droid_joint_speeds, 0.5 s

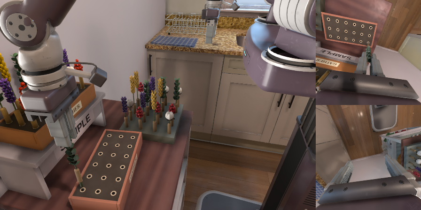R joints 26 7 28 129 0 16 -27, 285 -299 248, 0 0 -100, 0 100 0, 94. L joints 31 51 6 79 0 45 -20, 483 437 222, 0 0 -100, -18 98 0, 15. Torso joints 911. Base. Camera 196 694 511, 27 -80 -54, -95 -32 -1

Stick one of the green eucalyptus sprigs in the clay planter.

[0.00, 0.00, 0.00, 0.00, 0.00, 0.00, 0.00, 0.00, 0.00, 0.02, 0.02, 0.00, 0.00, -0.04, 0.00, 0.85, 0.000, 0.000, 0.000, 0.000]
